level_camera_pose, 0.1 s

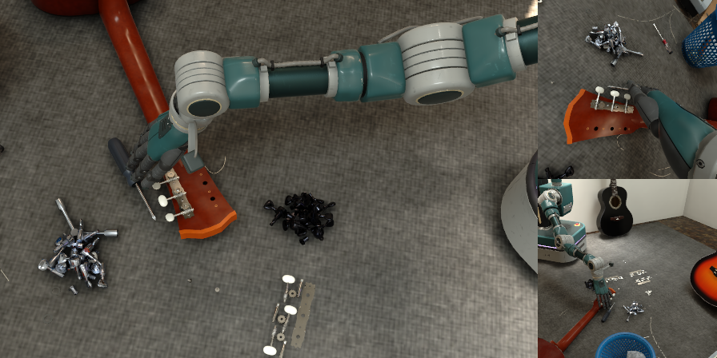R -50 936 505, 40 92 2, -92 40 2, 29, tips 55 104 74, 27 141 100, 4 154 102, -17 145 97, -40 123 85. Camera 1004, 7 88 46, 100 -8 0
R487734376540592502408540502029t500500500i500500500m500500500r500500500l500500500

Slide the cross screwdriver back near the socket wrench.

R488735376t501501500i500501498m500499500
